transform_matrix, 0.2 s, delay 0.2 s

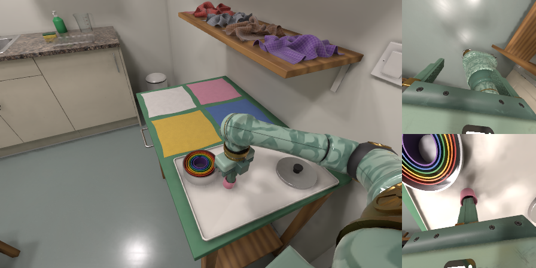R 380 -319 867, -1 -1 -100, -1 -100 1, 0. L 318 219 914, 1 -1 -100, 0 -100 1, 110. Base. Head -33 42. Camera 134 -43 1378, 62 -41 -67, -54 -84 0
right matrix: 1.000 -0.011 -0.005 0.380 -0.011 -1.000 -0.007 -0.319 -0.005 0.007 -1.000 0.867; gripper: 0.000
left matrix: 1.000 -0.001 0.009 0.318 -0.001 -1.000 -0.011 0.219 0.009 0.011 -1.000 0.914; gripper: 0.110
base: 0.000 0.000 0.000
head: -0.575 0.734

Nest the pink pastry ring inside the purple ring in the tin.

right matrix: 1.000 -0.011 -0.010 0.380 -0.011 -1.000 0.002 -0.319 -0.010 -0.002 -1.000 0.850; gripper: 0.009
left matrix: 1.000 -0.001 0.006 0.321 -0.001 -1.000 -0.009 0.218 0.006 0.009 -1.000 0.914
base: 0.000 0.000 0.001
